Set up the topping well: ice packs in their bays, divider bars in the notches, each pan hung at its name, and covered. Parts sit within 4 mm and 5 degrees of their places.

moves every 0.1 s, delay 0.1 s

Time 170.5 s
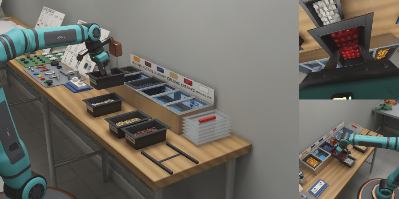C522 R450657700528594519445499583063

R563499472
R563499472
R563499472
R563499472
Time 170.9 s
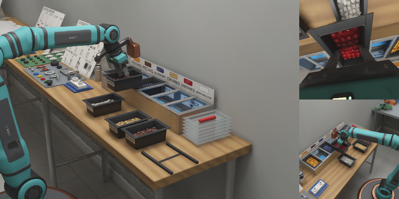C522 R471657691527594519444499583063

R563499472
R563499472
R564499473500500499500
R563500474
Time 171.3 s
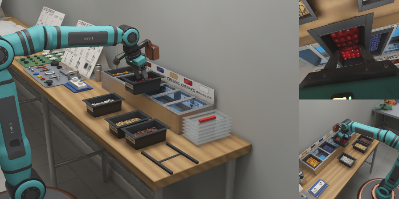C522 R493657682528594519445499583063

R561501476
R556501479
R544502485
R530502492
